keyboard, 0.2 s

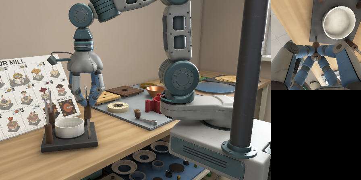R -156 235 762, 1 100 0, 41 0 91, 15, tips 0 -16 157, 17 0 157, 0 18 157, -18 0 157. Base. Camera 397, 0 26 97, 100 0 0

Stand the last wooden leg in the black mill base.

> f24 x15 middle -1 0 0
